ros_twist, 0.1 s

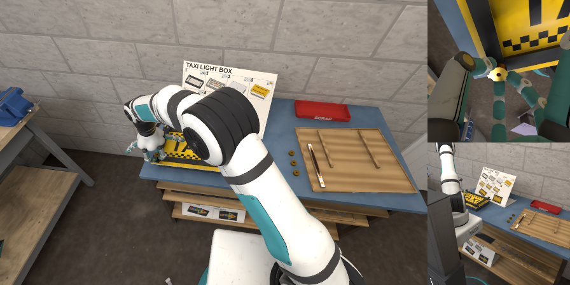R 449 493 88, 0 -1 -100, -93 -38 0, 22, tips 0 -19 146, 112 -37 130, 11 15 146, -11 16 146, -112 -36 130. Base. Head 8 53. Camera 15 200 796, 59 8 -80, 14 -99 0

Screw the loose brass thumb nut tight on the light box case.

twist: {linear: {x: 0.003, y: 0.001, z: -0.005}, angular: {x: 0.08, y: 0.05, z: -1.93}}
gripper: {position: 0.005}
thumb: {thumb_x: 0.000, thumb_y: 0.016, thumb_z: -0.017}
index: {index_x: 0.000, index_y: 0.000, index_z: 0.000}
middle: {middle_x: -0.012, middle_y: -0.012, middle_z: -0.016}
ring: {ring_x: 0.012, ring_y: -0.020, ring_z: -0.016}
little: {little_x: 0.011, little_y: 0.003, little_z: 0.009}
cmd_vel: {linear: {x: 0.000, y: 0.000}, angular: {z: 0.00}}
head: {pan: 0.00, tilt: 0.00}
